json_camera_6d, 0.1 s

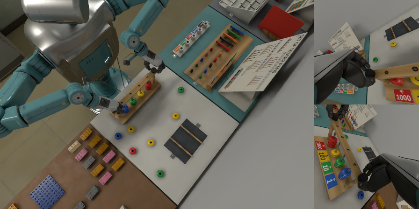R -206 23 918, -1 30 95, 98 19 -5, 32, tips 15 23 125, 22 71 126, 4 70 125. L -16 -179 983, -1 31 95, -98 -20 6, 32, tips 15 -23 124, 21 -71 126, 4 -71 125. Base. Camera 1882, 1 -31 -95
{"right": {"position": [-0.206, 0.023, 0.918], "rotation": [0.200, -0.933, 0.298, 0.980, 0.193, -0.051], "gripper": 0.032, "thumb": [0.015, 0.023, 0.125], "index": [0.022, 0.071, 0.126], "middle": [0.004, 0.070, 0.125]}, "left": {"position": [-0.016, -0.179, 0.983], "rotation": [-0.209, 0.930, -0.301, -0.978, -0.202, 0.056], "gripper": 0.032, "thumb": [0.015, -0.023, 0.124], "index": [0.021, -0.071, 0.126], "middle": [0.004, -0.071, 0.125]}, "base": [0.000, 0.000, 0.000]}

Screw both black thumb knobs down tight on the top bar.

{"right": {"position": [-0.206, 0.022, 0.917], "rotation": [0.199, -0.934, 0.298, 0.980, 0.193, -0.052], "gripper": 0.032, "thumb": [0.015, 0.023, 0.125], "index": [0.022, 0.071, 0.126], "middle": [0.004, 0.070, 0.125]}, "left": {"position": [-0.017, -0.180, 0.983], "rotation": [-0.202, 0.932, -0.300, -0.979, -0.195, 0.055], "gripper": 0.033, "thumb": [0.015, -0.024, 0.124], "index": [0.021, -0.070, 0.126], "middle": [0.004, -0.071, 0.125]}, "base": [0.000, 0.000, 0.000]}
